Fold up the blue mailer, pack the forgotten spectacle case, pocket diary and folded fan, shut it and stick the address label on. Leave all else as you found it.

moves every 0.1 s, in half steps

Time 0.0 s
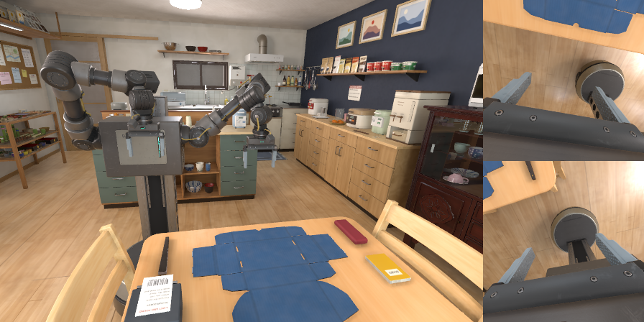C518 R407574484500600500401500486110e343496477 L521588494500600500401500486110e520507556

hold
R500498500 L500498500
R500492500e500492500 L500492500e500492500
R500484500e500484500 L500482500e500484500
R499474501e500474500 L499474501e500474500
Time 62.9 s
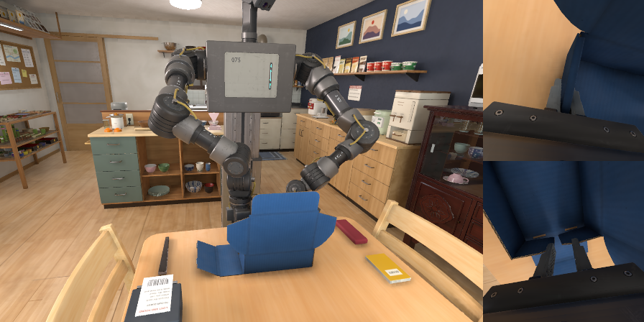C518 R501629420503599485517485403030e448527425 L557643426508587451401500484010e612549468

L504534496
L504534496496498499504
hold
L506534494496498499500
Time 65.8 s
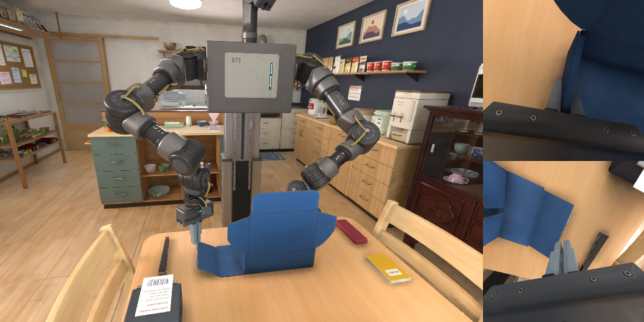C518 R464626415499600495426495432004e414525430 L558643426508588453401500484009e612549468

R469538494503540497500
R476544496504542499500
R484546496504542499500
R492548497503542497500
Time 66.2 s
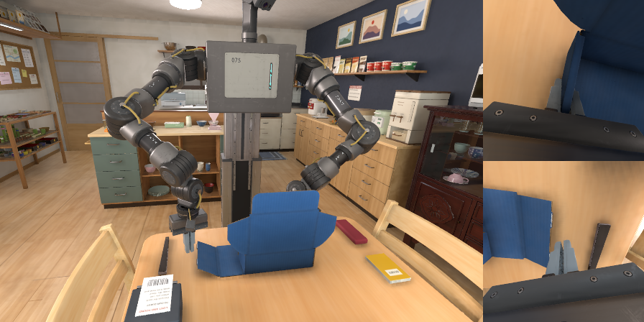C518 R460634415499600498411498455004e412530433 L558643426508588453401500484009e612549468

R497550500503540497500
R500550500503542497500
R504546499503538497500
R501532499501526499500
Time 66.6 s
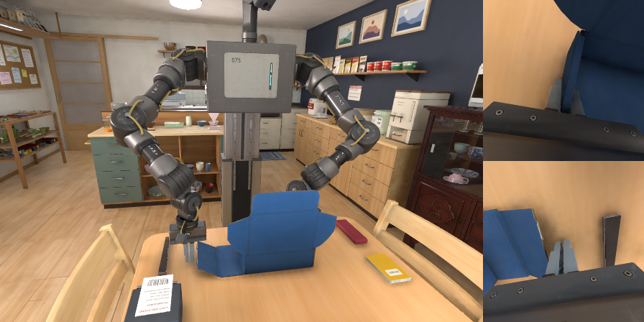C518 R460643415500600500402500480004e415537436 L558643426508588453401500484009e612549468

hold
hold
hold
R506502500499500490500
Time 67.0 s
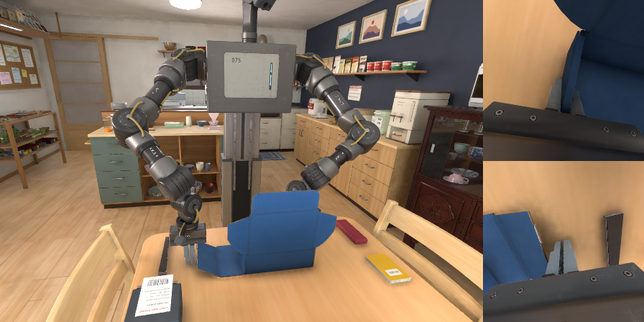C518 R460644415501600500402501483004e415538437 L558643426508588453401500484009e612549468

R511502500500502480500
R511504500500502475500
R513500499500502475500
R520484503500502483500e476492507
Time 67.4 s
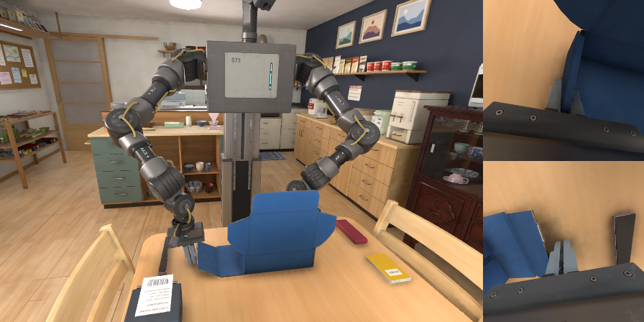C518 R462644415516599499403516484004e409539440 L558643426508588453401500484009e612549468

R530466504499502490500e487484496
R541456504501500490500
R545462506503500483500
R555472507504500476500
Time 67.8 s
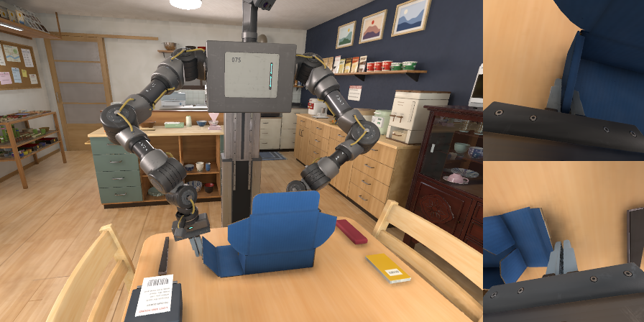C518 R469636416525597500404524485003e406536439 L558643426508588453401500484009e612549468

R559488512504500473500
R551516509504500473500
R535538504503500477500
R523532503501500484500
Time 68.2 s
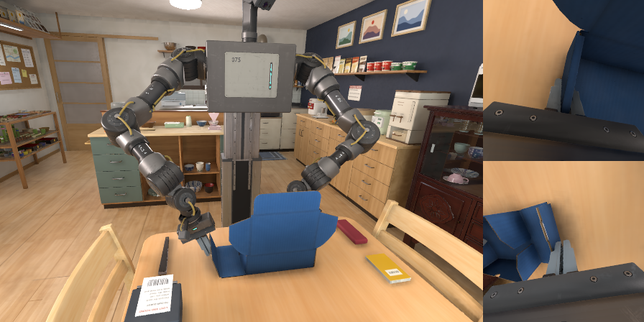C518 R476637417540592502409540486002e406539442 L559643426508588453401501483009e612548468

R520518506499500493522
R520494506494502497500
R523470506489506497540e476492507
R525446503483508497535
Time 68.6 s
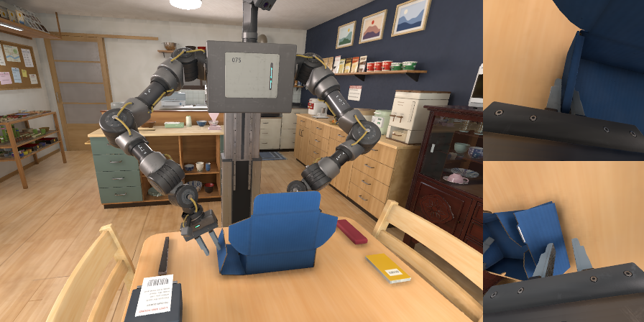C518 R480634417542591496410541486038e403539444 L559643426508588453401500484009e613548468

R534442506483508497531
R557454509489504497500
R576468509494502497494
R586492510500500494500
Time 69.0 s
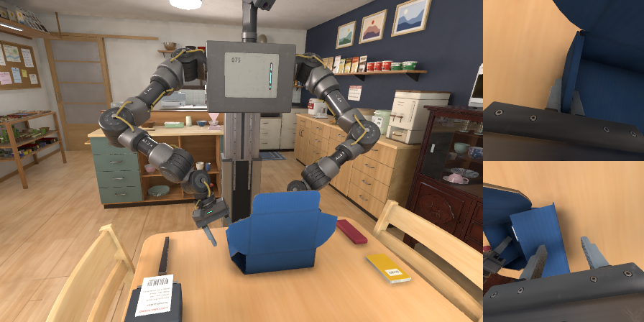C518 R491625419544589489410542485062e404539443 L558643426508588453401500484009e613548468

R579512512501500493483e554524489
R562520512500500497500
R548516509496502504496
R535516504490504513500
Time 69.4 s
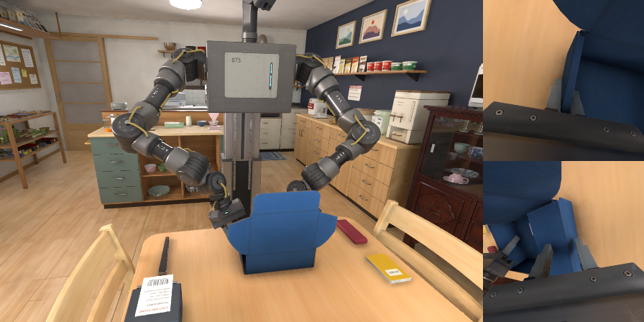C518 R503628421544589487411542486041e413543441 L558643426508588453401500484009e613548468

R527520502486504517500
R517522497481506524500
R509522494477506528500
R503520492479504527500
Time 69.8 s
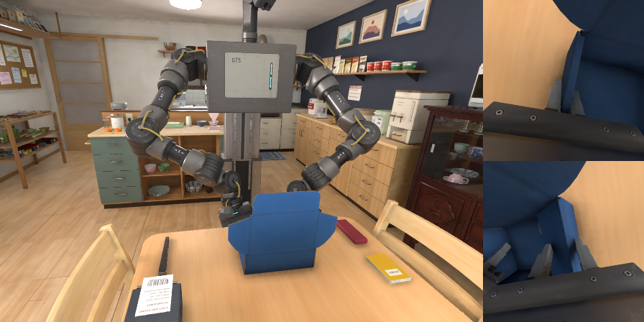C518 R506632421529592474405526484041e423546440 L558643426508588453401500484009e613548468

R500518492481502524500
R500516492487502521497
R501516493486502520495
R500522489483502517500e542508500
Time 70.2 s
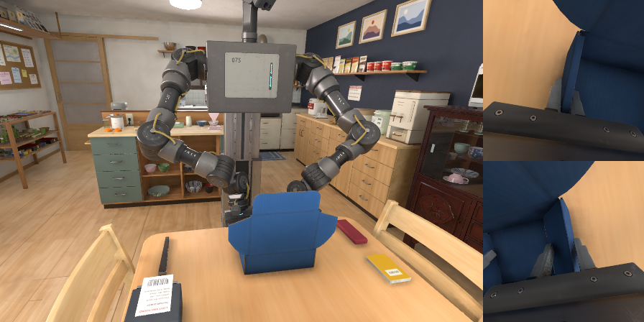C518 R506634420516592464402511484037e431548440 L558643426508588453401500484009e613548468

R500530483480502514490e537506500
R494530480479502513500
R494528480479500510484
R487522482486500506500
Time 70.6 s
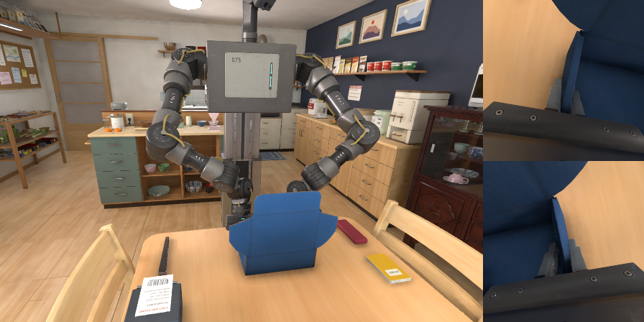C518 R504639417508587452401500484017e437549440 L559643426509588453402501483009e612549468

R486518483
R489514486499502499492
hold
R494508491
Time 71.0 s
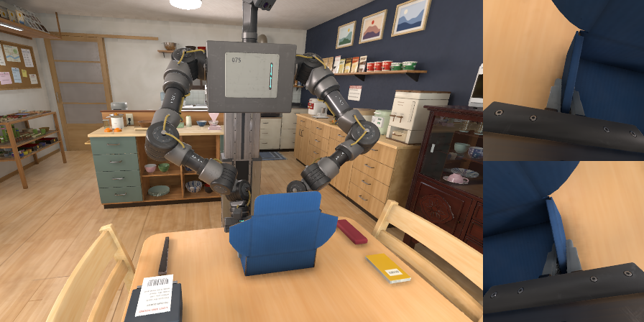C518 R503640416509586451401501484010e436549440 L558643425509588453402500483009e612549468

hold
R496512493500500500497
R496520493
R496526493
